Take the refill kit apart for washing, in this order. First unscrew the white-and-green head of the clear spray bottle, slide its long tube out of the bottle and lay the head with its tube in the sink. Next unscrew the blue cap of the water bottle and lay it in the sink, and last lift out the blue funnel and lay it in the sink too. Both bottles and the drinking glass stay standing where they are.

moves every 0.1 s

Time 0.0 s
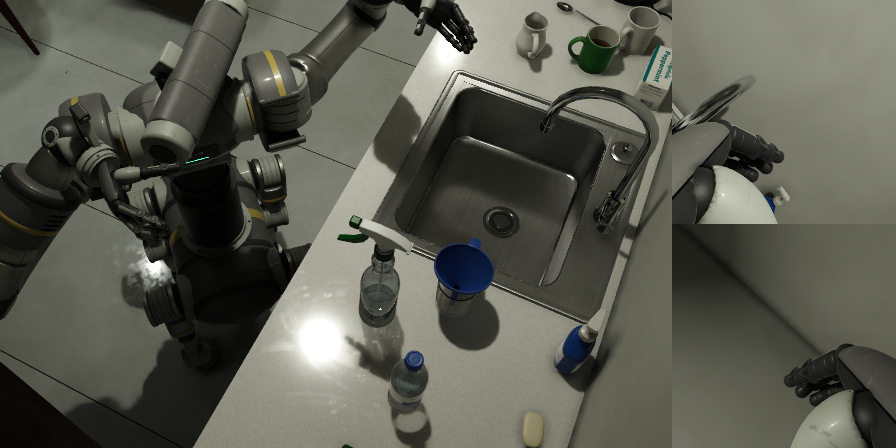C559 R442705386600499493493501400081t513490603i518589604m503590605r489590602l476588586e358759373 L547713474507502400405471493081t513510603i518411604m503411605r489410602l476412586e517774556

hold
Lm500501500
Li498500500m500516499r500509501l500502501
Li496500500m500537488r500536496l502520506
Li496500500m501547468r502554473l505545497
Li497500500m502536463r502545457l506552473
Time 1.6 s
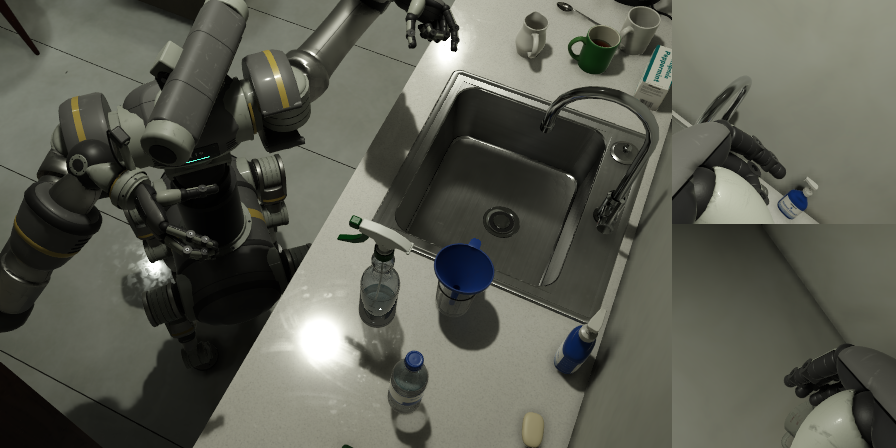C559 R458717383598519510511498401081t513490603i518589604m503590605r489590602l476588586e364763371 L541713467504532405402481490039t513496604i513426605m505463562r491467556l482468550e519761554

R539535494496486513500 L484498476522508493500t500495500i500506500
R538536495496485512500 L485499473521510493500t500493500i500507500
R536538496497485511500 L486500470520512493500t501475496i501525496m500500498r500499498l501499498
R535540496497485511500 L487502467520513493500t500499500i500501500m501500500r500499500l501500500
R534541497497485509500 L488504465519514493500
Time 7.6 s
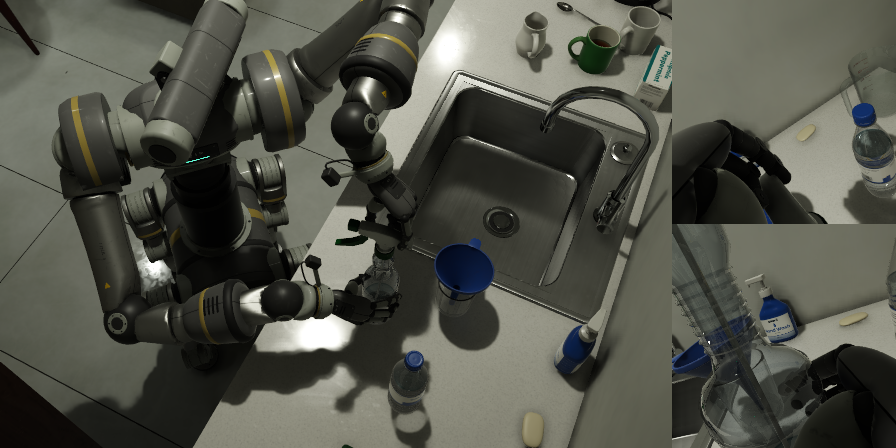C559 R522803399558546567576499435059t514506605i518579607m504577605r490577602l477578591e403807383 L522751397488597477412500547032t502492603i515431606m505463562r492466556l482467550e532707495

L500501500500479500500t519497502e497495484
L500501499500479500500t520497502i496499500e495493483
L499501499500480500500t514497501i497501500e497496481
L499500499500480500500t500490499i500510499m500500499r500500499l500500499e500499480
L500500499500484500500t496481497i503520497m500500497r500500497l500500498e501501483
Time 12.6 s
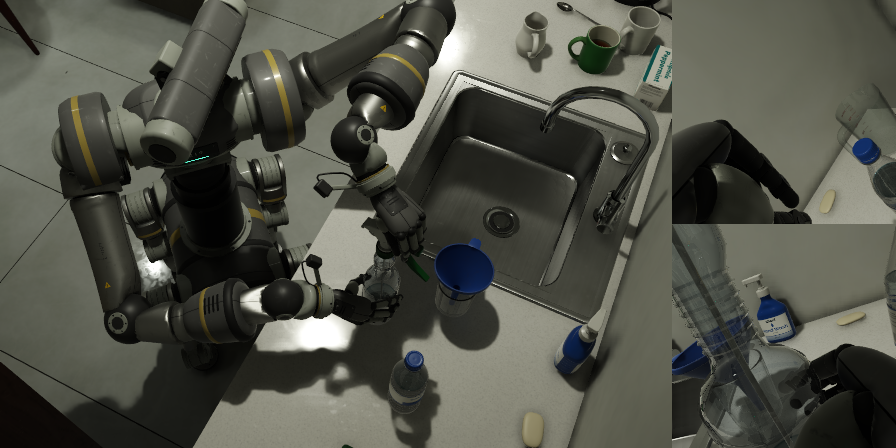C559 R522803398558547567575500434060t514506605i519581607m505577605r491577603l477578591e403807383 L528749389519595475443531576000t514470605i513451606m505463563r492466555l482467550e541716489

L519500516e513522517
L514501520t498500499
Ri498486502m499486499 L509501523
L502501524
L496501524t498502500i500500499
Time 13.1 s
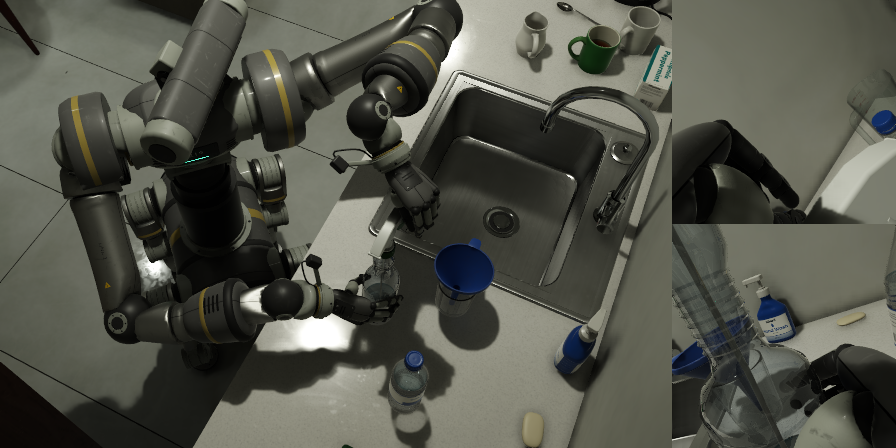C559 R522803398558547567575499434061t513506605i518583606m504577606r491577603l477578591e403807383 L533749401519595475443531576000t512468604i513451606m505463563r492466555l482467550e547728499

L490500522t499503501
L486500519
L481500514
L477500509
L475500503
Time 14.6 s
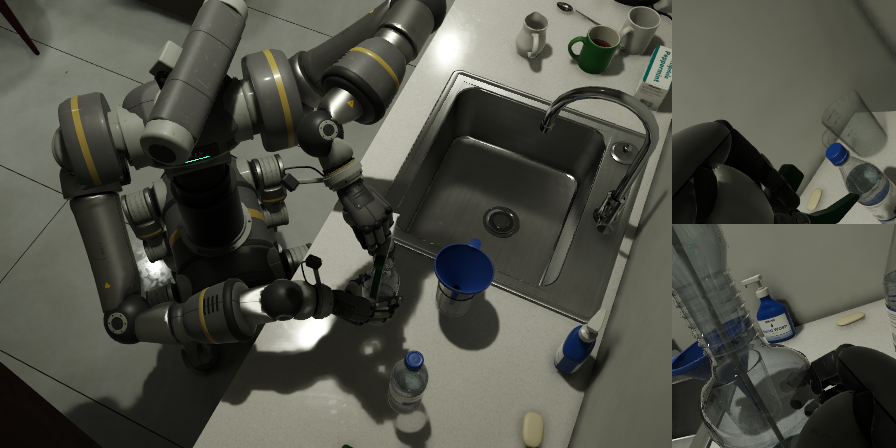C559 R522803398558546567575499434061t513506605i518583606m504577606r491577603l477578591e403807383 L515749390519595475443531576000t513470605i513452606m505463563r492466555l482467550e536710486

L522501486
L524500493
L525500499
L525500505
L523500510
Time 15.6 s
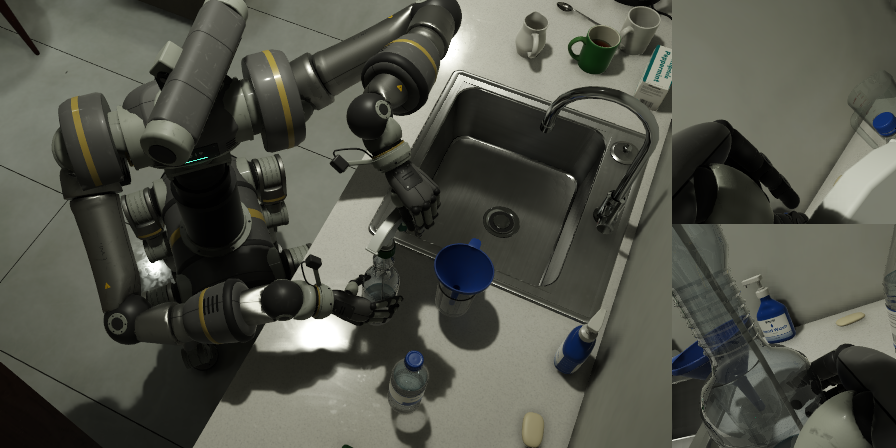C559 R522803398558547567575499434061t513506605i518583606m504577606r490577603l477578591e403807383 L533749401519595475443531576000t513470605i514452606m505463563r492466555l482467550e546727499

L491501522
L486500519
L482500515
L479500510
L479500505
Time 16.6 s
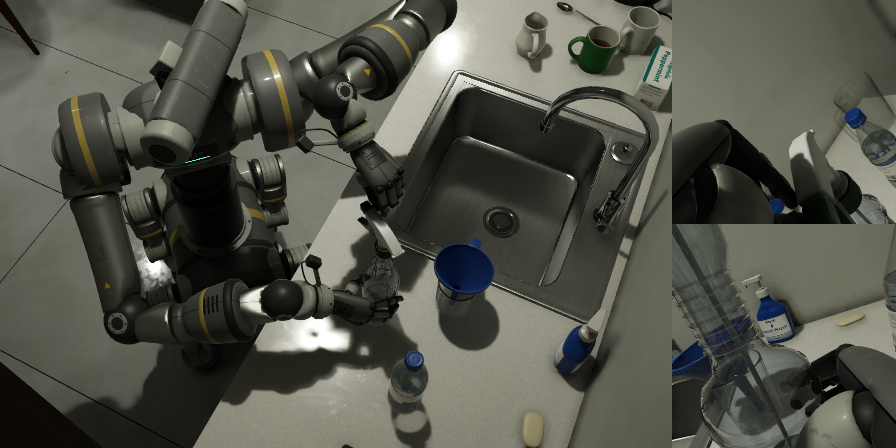C559 R522803398558546566575499434061t513506605i518583606m504577606r490577603l477578591e403807383 L519749409519595475443531576000t513470605i514452606m505463563r492466555l482467550e544724503

L500500500
hold
hold
L501491499t500503500i500496500
L502481498500500502500t500507500i499493500
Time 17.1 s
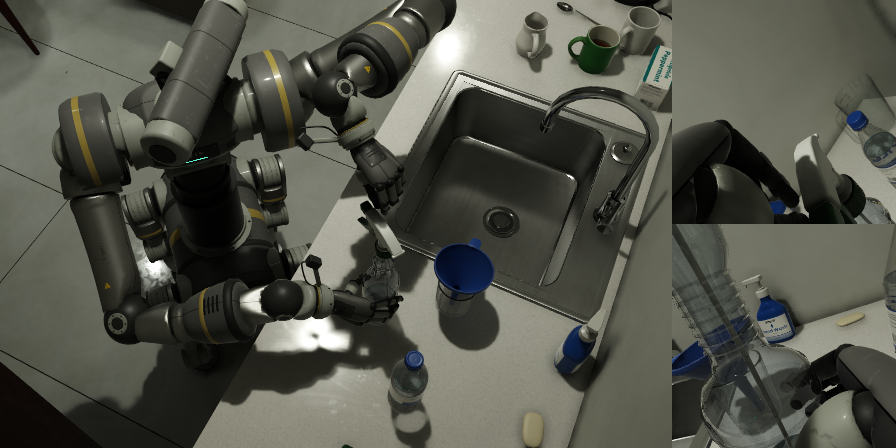C559 R522803398558547566575499434061t513506605i518583606m504577606r490577603l477578591e403807383 L519746409518595475443531576001t513471605i514451605m505463563r492466555l482467550e544724503

L506471496498500507500t500510500i499490500
L511466492496501513500t500511500i499489500
L515473486495503519500t500511500i500488500
L517486481493505522500t500512500i500488500
R501506500 L518498480491506523500t500512500i500489500
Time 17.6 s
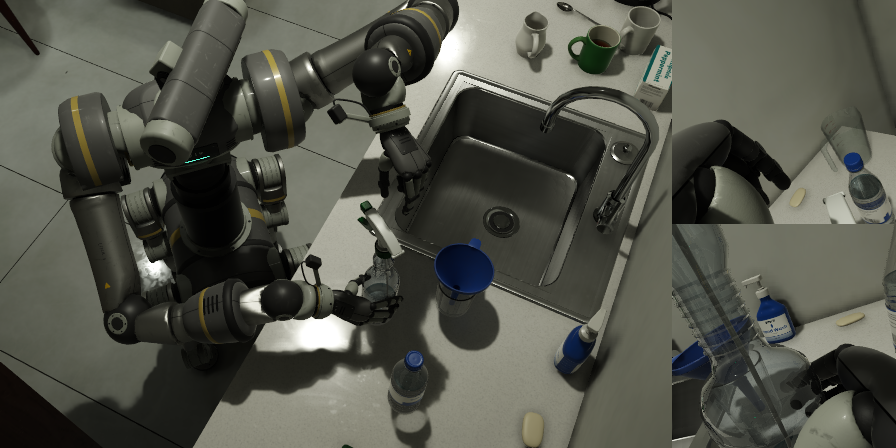C559 R522803398558546566575499434061t513506605i518583606m504577606r490577603l477578591e403807383 L525733402487593466439520577026t513487605i513433606m505463563r492466555l482467550e546727503

L517506483491506523500i500492500
L518510487490506523500
L519514491489506523500
L519518497488505522500
L518520502488504522500
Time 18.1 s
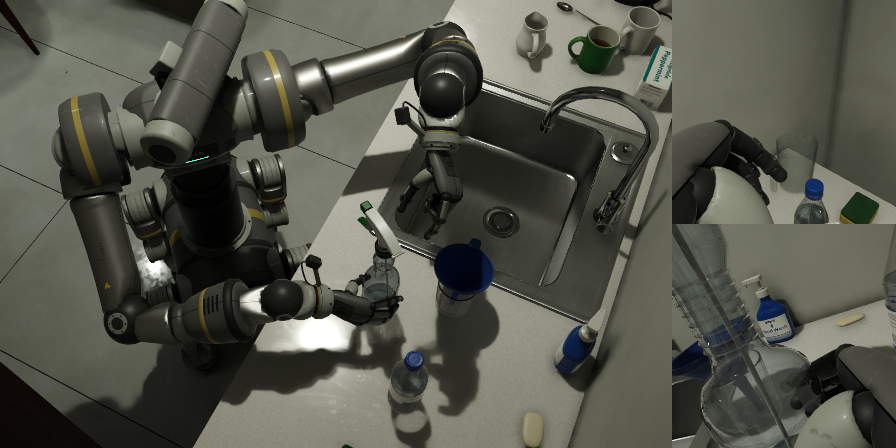C559 R522803398559547566575499434061t513506605i518583606m504577606r490577603l477578591e403807383 L534739397446569452442510581036t513494605i513427606m505463563r492466555l482467550e554749504

L515525508488503522500
L512529512488502522500
L504533514490501522500e490575509
L495534514492501520500
L489527510495502515500
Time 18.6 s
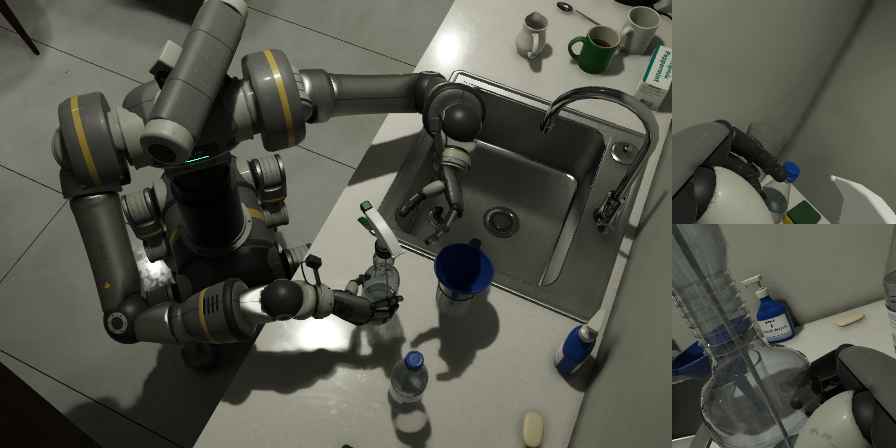C559 R522803398559547566575499434061t513506605i518583606m504577606r490577603l477578591e403807383 L535754404424533444442502581036t513494605i513427606m505463563r492466555l482467550e551788509

L488518505498502509500
L492510502500501504500
hold
Rt498543487r501492500 L501501499500500500500
hold
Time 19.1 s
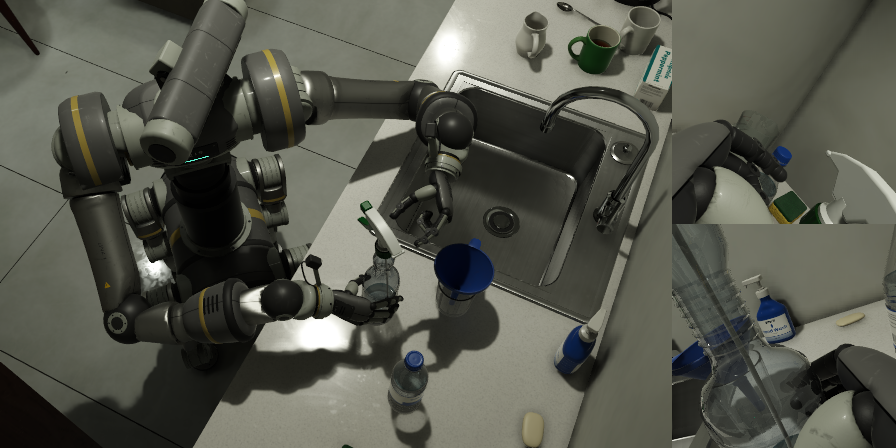C559 R522803398558547566575499434061t513506605i518583606m504577606r490577602l477578591e403807383 L532757405421528445443500582036t513494605i513427606m505463563r492466555l482467550e547796510

L500501499
L495503496
L490506491
L485508488
L483509486
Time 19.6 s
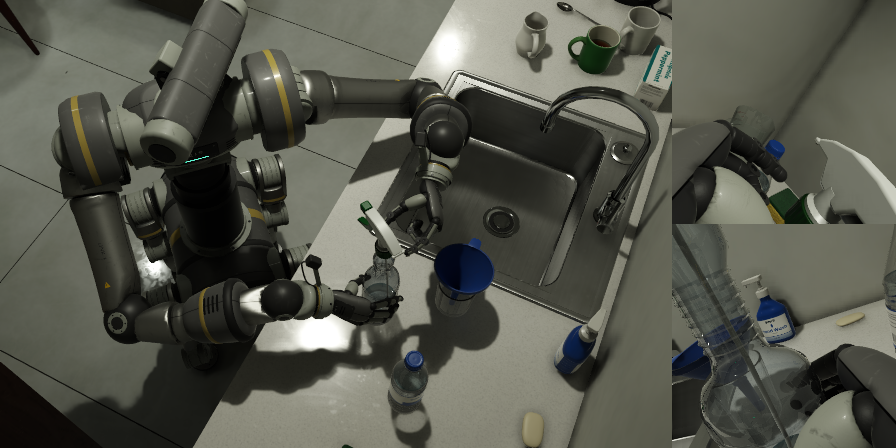C559 R522803398558547566575499434061t513506605i518583606m504577606r490577602l477578591e403807383 L527760401421528445443500582036t513494605i513427606m505463563r492466555l482467550e548795509

L485507488
L488505491
L490504492
L492503493
L495502496
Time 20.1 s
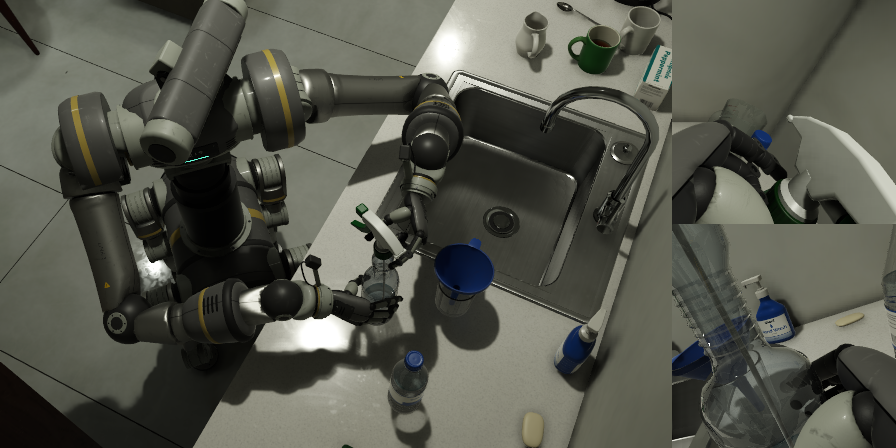C559 R522803398559547566575499434061t513506605i518582606m504576606r490577602l477578591e403807383 L521762397421528445443500582036t513494605i513427606m505463562r492466555l482467550e550790508

hold
hold
hold
Lt500496500i500502500
Lt500495500i500504500
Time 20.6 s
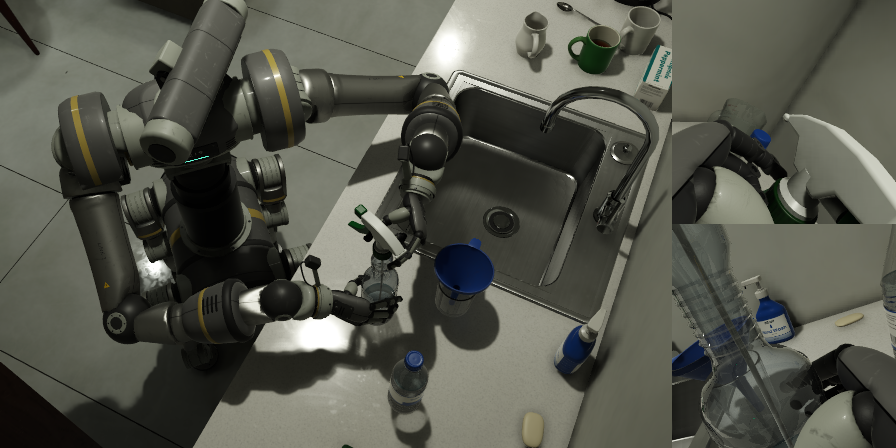C559 R521803398559546566575499434061t513506605i518582606m504576606r490577602l477578591e403807383 L520762397421528445443500582034t513492605i513428606m505464561r492466555l482467550e550790508

Lt500495500
Lt500496500i500504500
Lt500496500i500504500
Li500505500
Lt500496500i500505500
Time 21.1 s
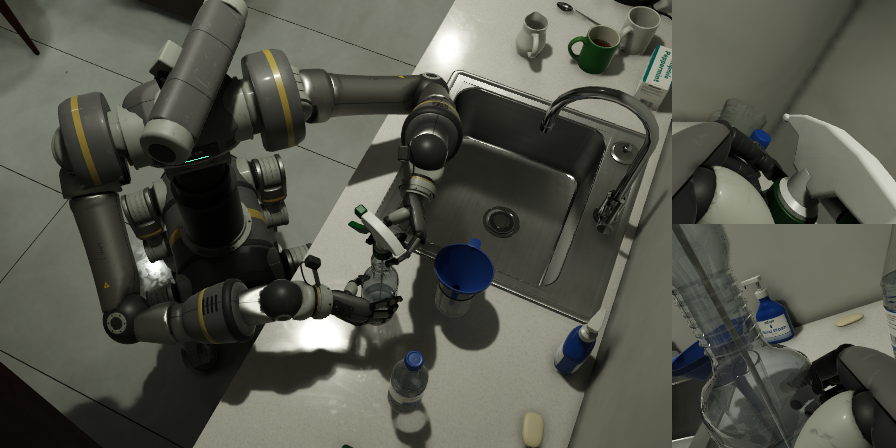C559 R521803398559546566575499434061t513506605i518582606m504576606r490577602l477578591e403807383 L520762397421528445443500582024t513486605i513435606m505464561r492466555l482467550e550790508

Lt500496500i500505500
Lt500496500i500506500
Lt500496500i500506500
Lt500496500i500506500
Lt499500500i500506500
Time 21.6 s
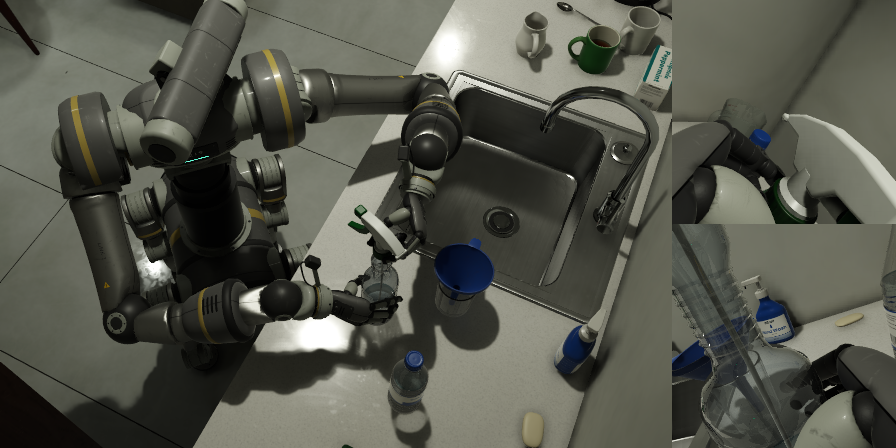C559 R521803398559546566575499434061t513506605i518582606m504576606r490577602l477578591e403807383 L520762397421528445443500582017t513482605i513442606m505464561r492466555l482467550e550790508

Lt500493498i501507498m500500501l500500499
Lt501481495i502519494m500500499r500500498l500500498
Lt503469489i504528487m500500497
Lt503467487i505529486r500500497l501500498
L500500499t503467487i505529486m500500498l501500498
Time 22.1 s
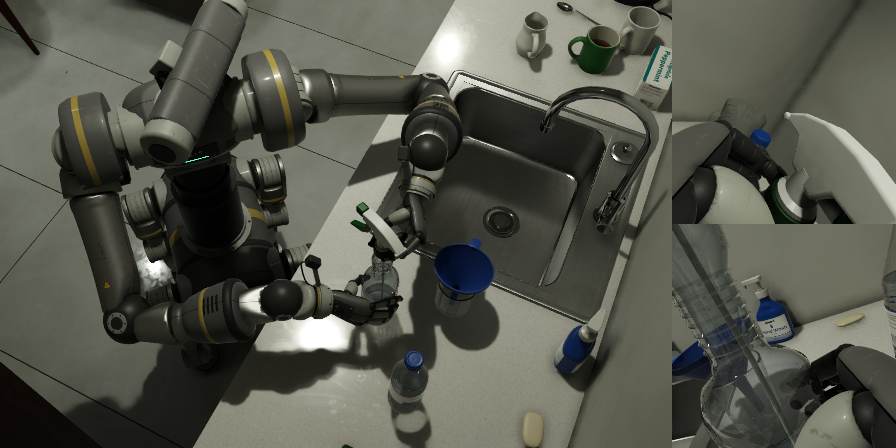C559 R522803398559546566575499434061t513506605i518582606m504576606r490577602l477578591e403807383 L520762396421528445443500582013t513480604i514446605m505463558r492466553l482467548e550790508

Ri500485502m500487499r499492501 L500498499m500500498r500500498
L500495499m500500498r500500498l500500498
L500493499t503472490i504526489m500500498r500500498l500500498
Rr500493500 L500494500t502478493i503520492m500500498r500500498
L500497500r500500498l500500498
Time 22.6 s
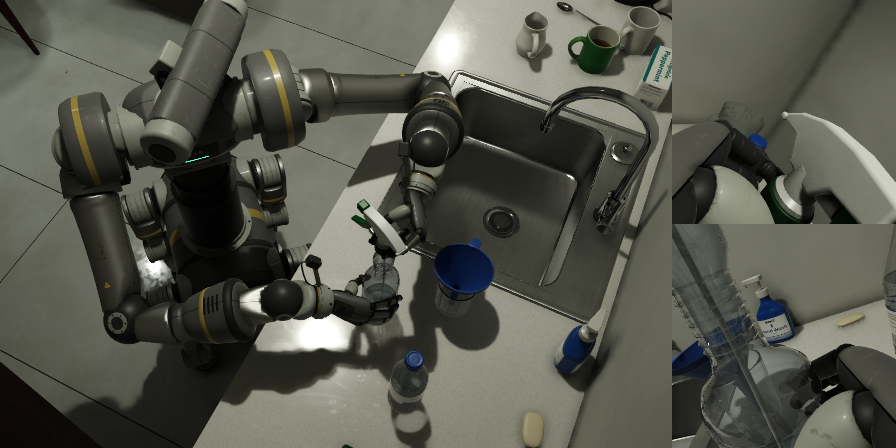C559 R522803398559547566575499434060t513506605i518581607m504577606r490577603l477578591e403807383 L520759397421528445443500582013t513479604i514446605m505462554r492467550l482467545e551788508

Lm500500498r500499498
Li502521492l500499498
L501501499t502486497i500514496r500499498
L501496499t503487497
L501488499r500499499l500499499
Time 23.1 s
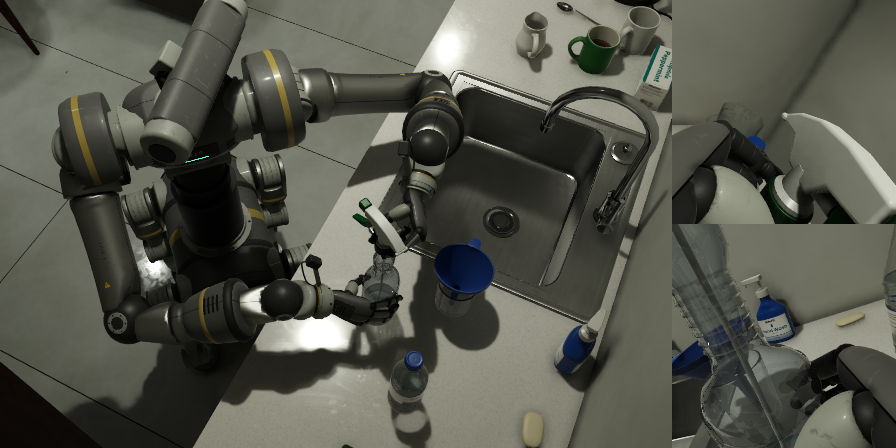C559 R522803398558547566575499434060t513506605i518581607m504577606r490577603l477578591e403807383 L520758396421528445443500582013t513479604i513444605m505462553r492465547l482466543e551787507

L501477499
L501466500
L501459500
L501456499
L500455499
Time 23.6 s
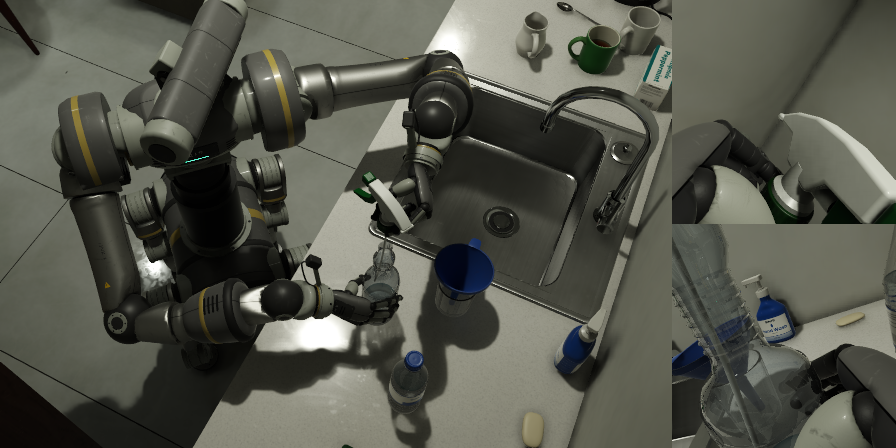C559 R522803398558547566575499434060t513506605i518581607m504577606r490577603l477578591e403807383 L520737396421528445443500582013t514479604i513444605m505462553r492465547l482465543e555770506

L500455500
L501455500
L501455499e495459499
L500456499e494463496
L501456499e492464496
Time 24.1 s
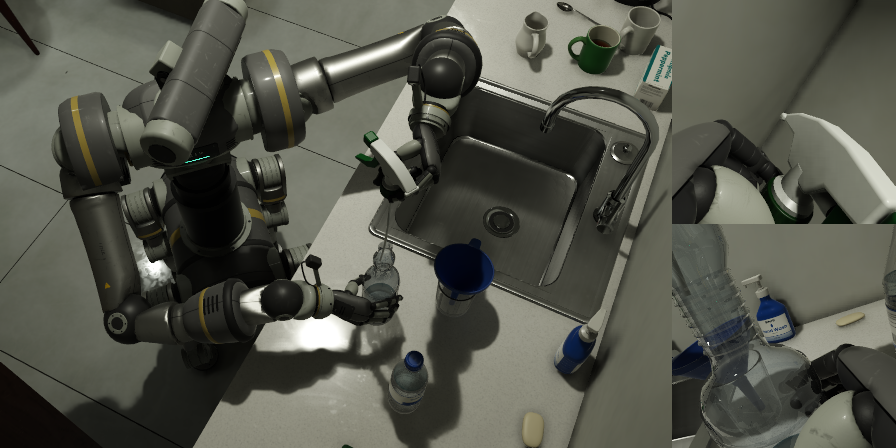C559 R522803398558546566575499434060t513506605i518581607m504577606r490577603l477578591e403807383 L520712396421528445443500582013t513479604i513445605m505462553r492465547l482465543e553747505

L501456499
L501457499
L501464499
L500473499
L501484500t500487497r499499500
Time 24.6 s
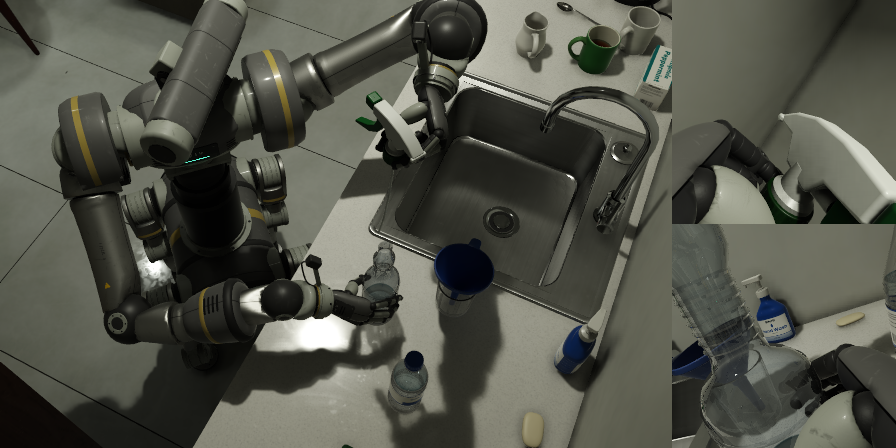C559 R522803398558547566575499434060t513506605i518581607m504577606r490577603l477578591e403807383 L520692396421528445443500582013t514479604i513445605m505462553r492465547l482465543e547730502

L501494500
L501499499
hold
hold
R501504500t498523497i499493501m500493500r500496500 L505504500503498498500
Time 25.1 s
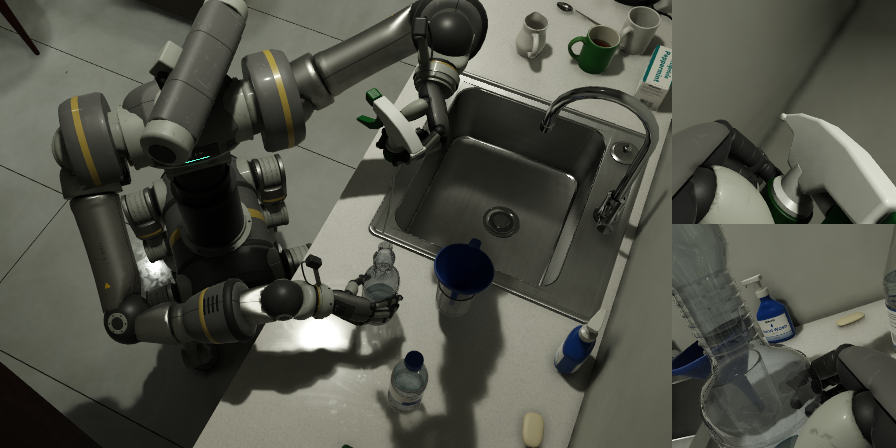C559 R522803398558547566575499434060t513506605i518581607m504577606r490577603l477578591e403807383 L520692396422528445442500582013t513479604i513445605m505462553r491464547l482465543e547729502

Rt499500500i500499500m500499500r500500501 L509508500508495495500
R501503500t500499500i500501500m500501500r500501500l500501500 L514512500513491493500
R500501500 L518517500517489491500
R500500501t499501500i500501500m500501500r500501500l500502499 L523523501519486490500t502485496i503516494
R500499501m500501500r500501500 L526528501520484491500t502482495i503519493
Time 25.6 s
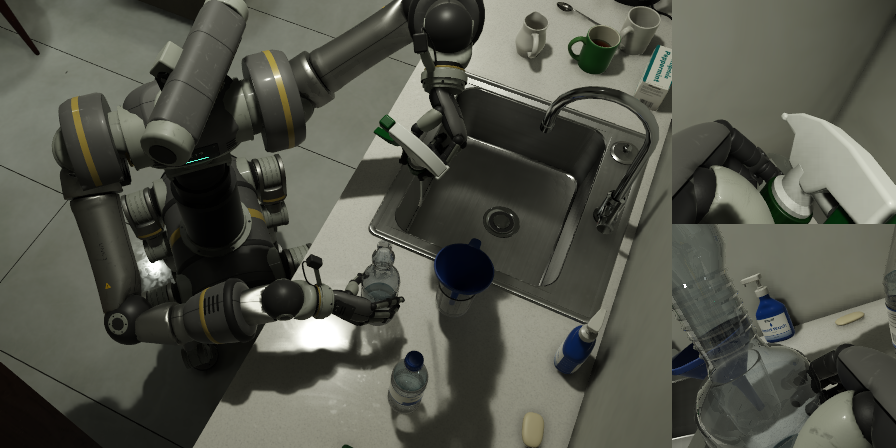C559 R522803398558547566575500434069t514501604i519585606m504579606r490579603l477578590e403807383 L531702397440555443426488566013t513479604i513445605m505462553r491464547l482465543e543722503

Rt499499499i500499500m500505500r500505500l500504498 L528532502520484492500t502479494i504522491
Rt499497499i499502499m499509499r500509500l499506497 L529538501520483493500t503476492i504524490
R500500500t499492499i499503499m499510499r500509499l499507497 L529542502518484493500t503473490i504527487
Rt500488498i499505498l499506497 L529544503517485493500t504470488i502529485
Ri499505498m500503500l499507497 L530545506517486494500
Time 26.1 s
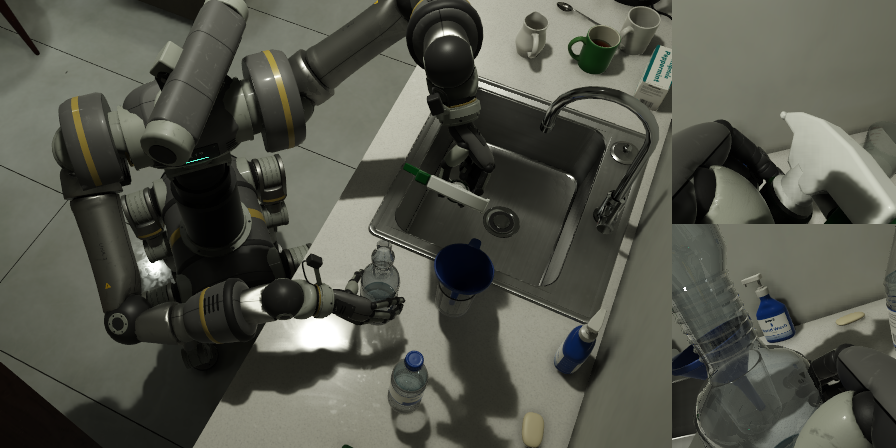C559 R522803398558547566575500434081t512490603i518588605m503590605r490589602l477583588e403807383 L548725399465581453408480535011t513478604i514446605m505461552r491464547l482465543e539716502

Rt500496499 L530545508516487495500t503474490i504525488
Rt500501501i500504499 L530544511514488495500t503477492i503523490
L530543513514489494500t502480494i502520492
Rr500501500 L530542515514490495500
Ri500499500 L530542517513490495500t502476492i505523490
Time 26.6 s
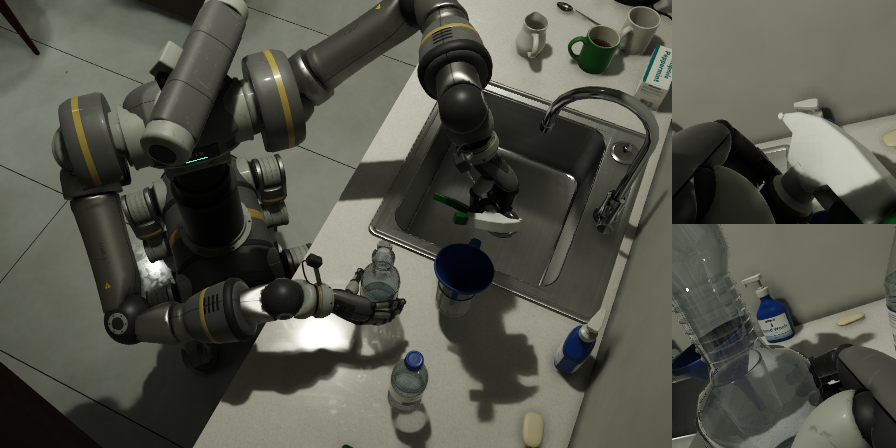C559 R522803398558547566575500434081t512489603i517591603m504590605r490590602l476588586e403807383 L565749406481594471402483509012t514478604i513446605m505461552r491464547l482465543e540717500

L530542519512491495500t501479494i504521492
L530541520511492496500
L529541520510493496500t501479493
L529542521510493496500
L528542522509494496500
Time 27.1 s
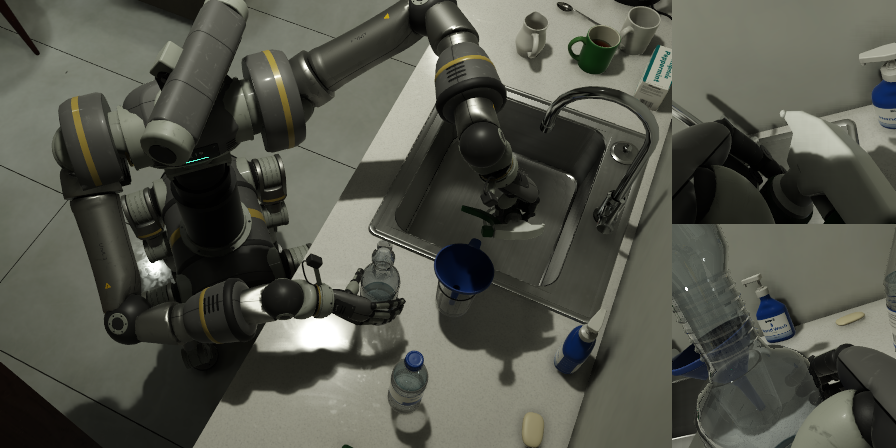C559 R522803398558547566575500434081t513489603i517589604m504590605r490590602l476588586e403807383 L582772418492599488401491492012t513478604i516446605m505461552r491464547l482465543e544723500

L527542523509495496500
L525542524508495497500
L524542525508496497500
L523543525508497497500
L521544526507497498500t503480493e506513500
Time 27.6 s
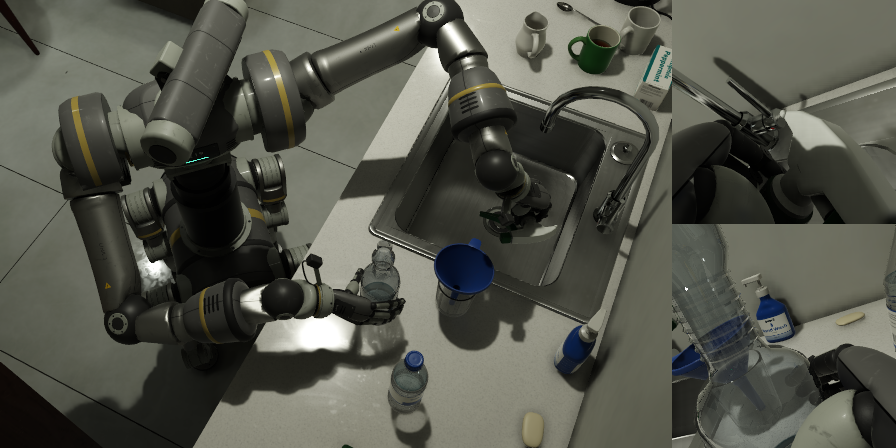C559 R522803398558547566575500434081t513489603i517589604m504590605r490590602l476588586e403807383 L595796433498600503401498484012t513478604i516446605m505461552r491464547l482465543e548731501

L518545526507498499500e505512501
L516546527507499499500
L513546527506500499500
L511546527505501499500
L509546528505502500500
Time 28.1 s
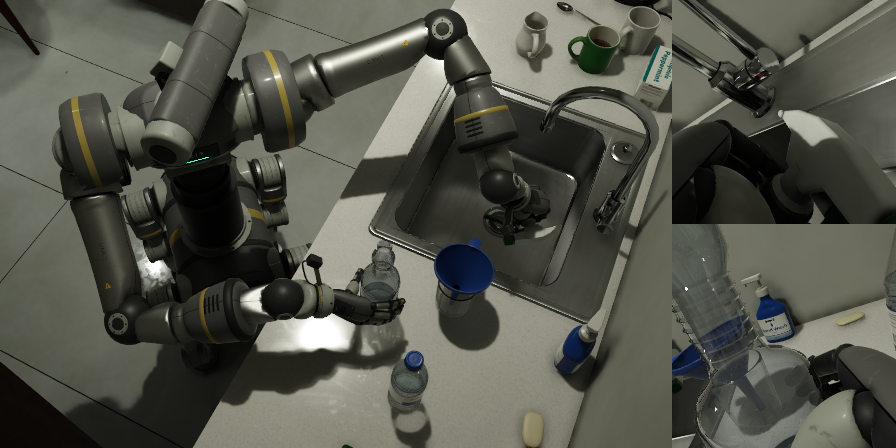C559 R522803398558547566575500434081t513489603i517589604m504590605r490590602l476588586e403807383 L603822448499599515401501484012t514478604i516446605m505461552r491464547l482465543e551740502

L507547529505502501500
L505548529505503501500
L504548528504504501500
L502548526503505502500
L500548522503505502500
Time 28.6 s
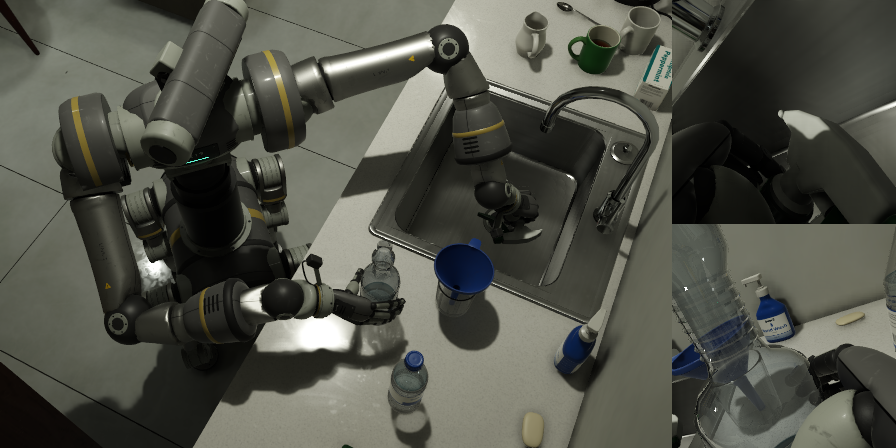C559 R522803398558547566575500434081t513489603i517589604m504590605r490590602l476588586e403807383 L605849464497597523400499491012t514478604i516446605m505461552r491464547l482465543e554751504

L500543513
L500537505t503480494i501521491
L500527501500500500500
L500519500
L500514499
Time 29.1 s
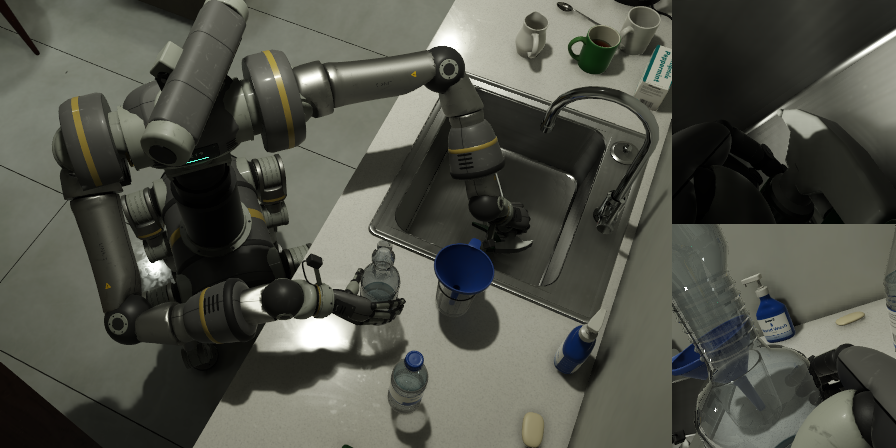C559 R522803398558547566575500434081t513489603i517589604m504590605r490590602l476588586e403807383 L605865466497597524400498492011t515478604i517447605m505461552r491464547l482465543e555767506

L500513500
L500508500
L500503500
hold
Lt503479493
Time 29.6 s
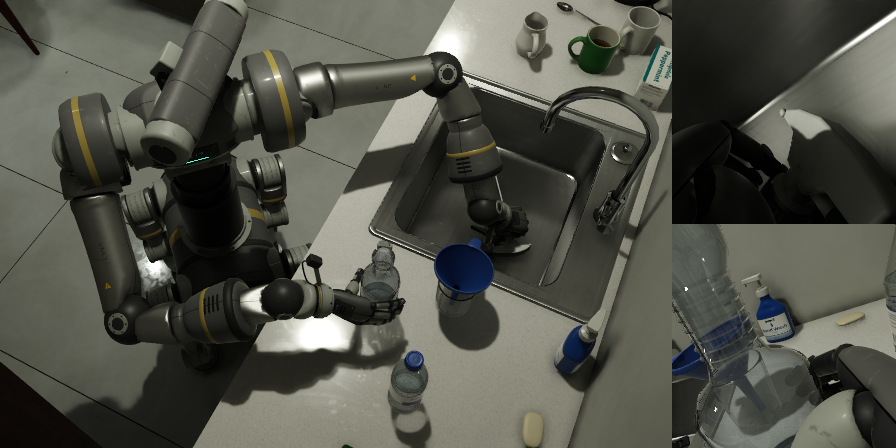C559 R522803398558547566575500434081t513489603i517589604m504590605r490590602l476588586e403807383 L605868466497597524400499492011t515478604i517447605m505461552r491464547l482465543e554772506

hold
hold
hold
L500499500
hold
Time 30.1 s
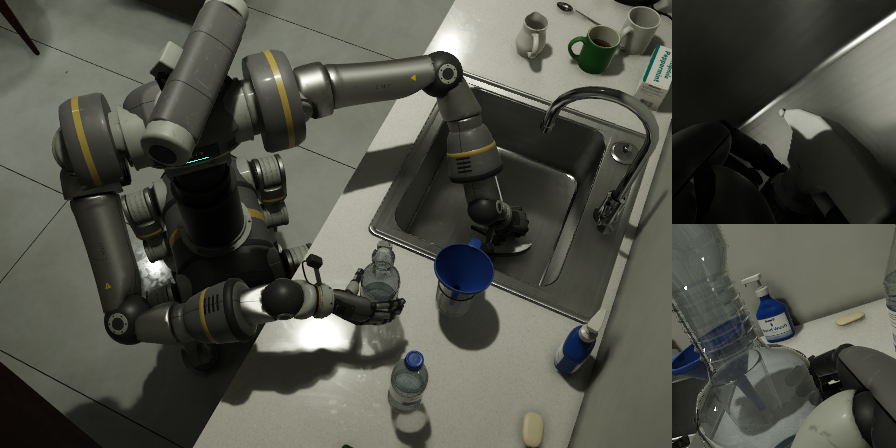C559 R522803398558547566575500434081t513489603i517589604m504590605r490590602l476588586e403807383 L605868466497597524400499492011t515478604i517447605m505461552r491464547l482465543e554771506

Lt504479493
hold
hold
Lt501489497i499512496
Lt499500500i500501500
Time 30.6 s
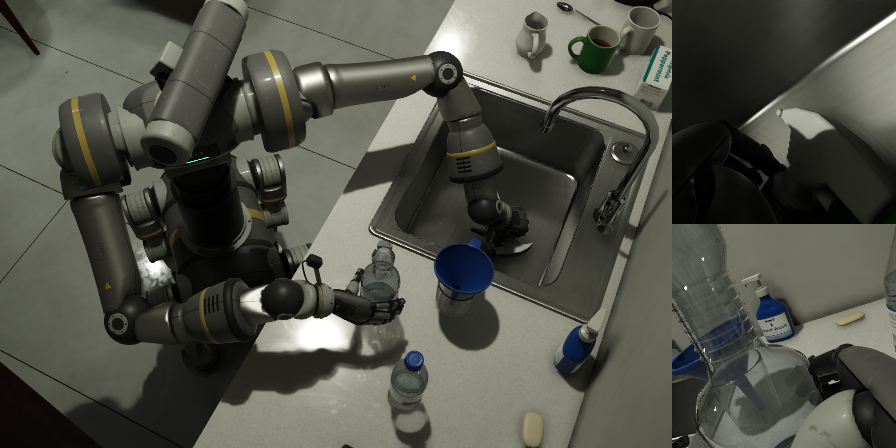C559 R522803398558547566575500434081t513489603i517589604m504590605r490590602l476588586e403807383 L605868466497597524400499492012t517478604i517446605m505462552r491464547l482465543e554771506

Lt498501500i500499500
Lt499500500i501500500
Lt499500500i501500500
hold
Lt500504500i500496500
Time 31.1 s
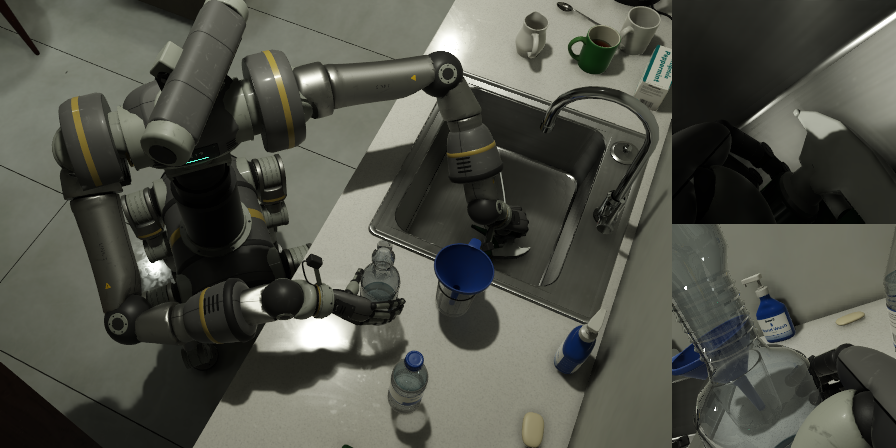C559 R522803398558547566575500434081t513489603i517589604m504590605r490590602l476588586e403807383 L605868466497597524400499492016t516481604i518444606m505462553r491464547l482465543e554771506

Lt499509500i499489500m500501504r500501504l500501501
Lt498513500i496485500m500500505r500501503l500502504
Lt498509500i496489500m500500505r500502506l500501503
Lt498504500m500500505l501501505
Li498499499m500501504r500501504
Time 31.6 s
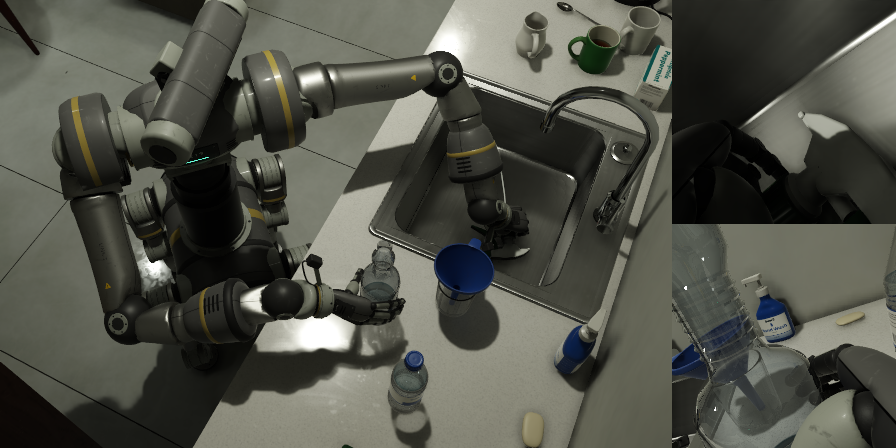C559 R522803398558547566575500434081t513489603i517589604m504590605r490590602l476588586e403807383 L605868466497597524400499492034t513493604i514429606m505462559r491466553l482467547e554771506

Lm500501504l501500503
Li499500500r500500502
Ll500500501
Lm500500501l500500501
Lm500500501
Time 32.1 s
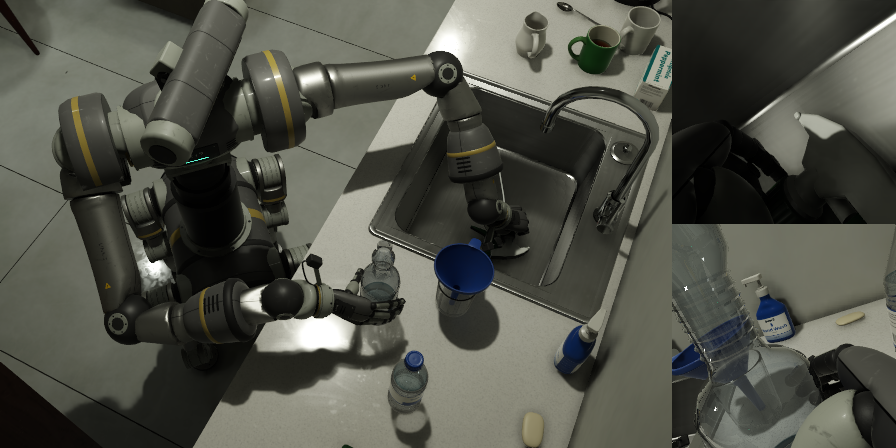C559 R522803398558547566575500434081t513489603i517589604m504590605r490590602l476588586e403807383 L605867466497597524400499492034t513493604i513429606m505463562r491466556l482467550e554771506

hold
R500499499 L500500500
R496496495 L500494499m500500501
R491493490 L500485499m500500501
R486488484 L500474498
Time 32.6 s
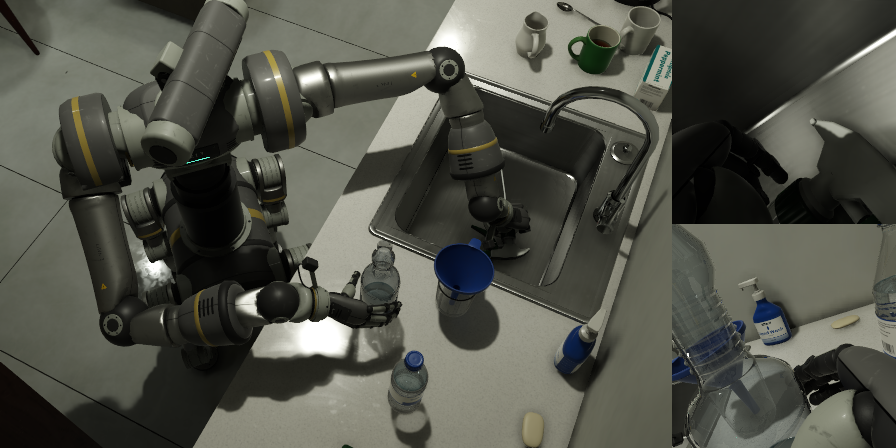C559 R519801395558547566575500434081t513489603i517589604m504590605r490590602l476588586e401806382 L605863466497597524400499492034t513493604i513429606m505463563r491466556l482467550e555768506

R482484480 L500466497
R479481477 L500461498
R478479476 L500459499m500500499e496456491
R479479477 L500458500
R482480478 L500459500
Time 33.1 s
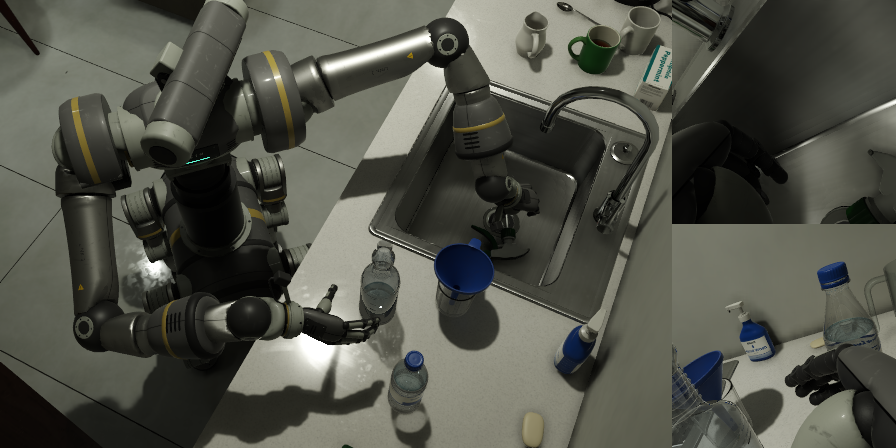C559 R508790382558547566575500434081t513489603i517589604m504590605r490590602l476588586e392800377 L605841465497597524400499492034t513493604i513429606m505463562r491466556l482467550e553745502

R486484484 L500460499
R490489489 L500464500
R495495494 L500472500
L500481500
L500490500
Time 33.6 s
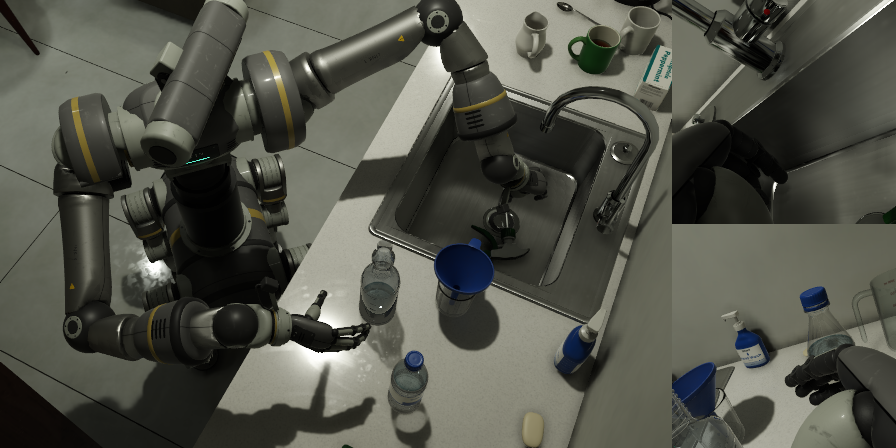C559 R504786378558547567575500434081t513489603i517589604m504590605r490590602l476588586e389797375 L605825465497597524400499492034t513493604i513429606m505463562r491466556l482467550e548731503

hold
hold
hold
R501504499e502506501 L501504500
R501513498501500500500e502515497 L501511500501500500500e502511499
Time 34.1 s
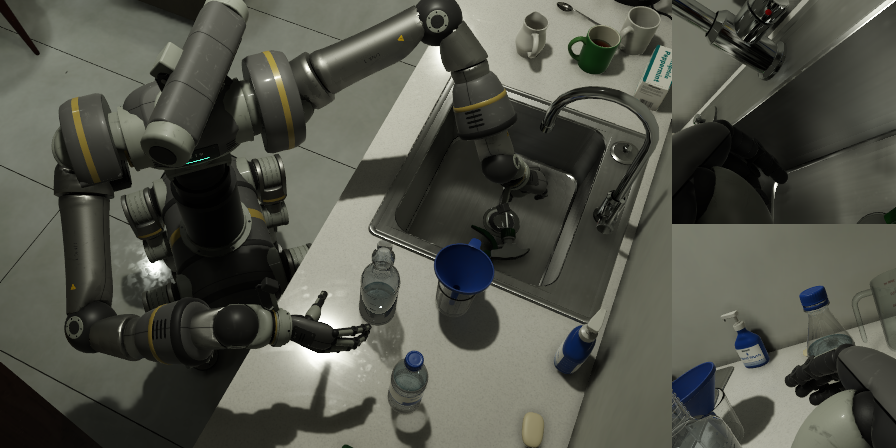C559 R505787378558547566575500434081t513489603i517589604m504590605r490590602l476588586e389798375 L605826465497597524400499492034t513493604i513429606m505463562r491466556l482467550e548731502

R501524497502500501500e501524490 L500520499502500501500e503518496
R501529497502500501500e500530486 L500526498e502520492
R500529498e500532486 L501527499e502519491
R500522501e501529486 L500522501500500500500e500514490
R500516502e502526485 L500518501e498510488
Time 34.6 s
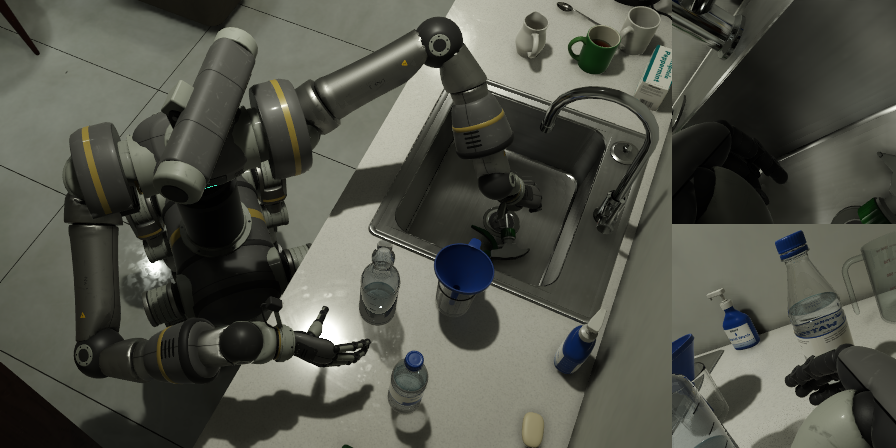C559 R505802377558546567575502434081t513489603i517589604m504590605r490590602l476588586e390814369 L605840465496597526400498492034t513493604i513429606m505463562r491466556l482467550e549741498

R499516501e503526485 L500518500e497509488
R499514501499500500500e504525485 L500516500499500499500e496508489
R499506503498500499500e505520485 L499509500498500499500e493504492
R499497504 L499501501e494501499
L500498501499500500500
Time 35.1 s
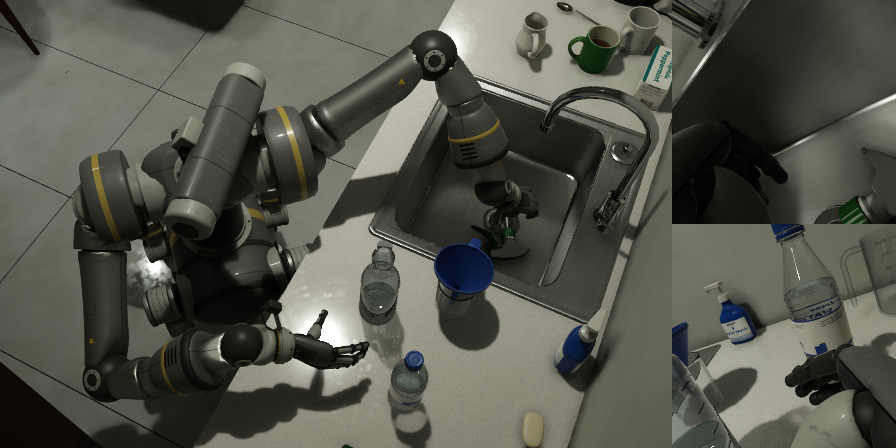C559 R505806378558547566575500434081t513489603i517589604m504590605r490590602l476588586e392825361 L605845464497597524400499493034t513493604i513429606m505463562r491466556l482467550e546745494

hold
hold
R501504498500500500500
R499501497 L500500498500501499500t500502500i500498500
R496498492500499499500 L499496492498503496500i500497500
